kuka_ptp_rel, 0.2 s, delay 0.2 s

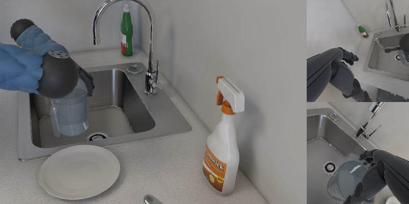R joints 65 55 -75 118 -140 98 -80, 478 -309 265, -4 3 -100, 73 -68 -5, 96, tips 17 -12 121, 30 114 118, 6 115 121, -18 109 120. L joints 118 3 -78 108 83 -104 103, 359 -67 548, 0 0 -100, -100 0 0, 96, tips 17 13 122, 29 -106 123, 6 -107 125, -18 -107 121. Torso joints 466. Camera -241 -935 772, 78 36 -51, 44 -90 3

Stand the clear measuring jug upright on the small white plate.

R: PTP_REL {A1 -0.17, A2 -0.06, A3 -0.35, A4 -0.39, A5 -0.05, A6 -0.39, A7 -0.01}
R: GRIP(95.3)
L: PTP_REL {A1 -1.62, A2 -0.15, A3 0.85, A4 -0.04, A5 -1.10, A6 -1.11, A7 -0.38}
SET_torso({t1 18.6})
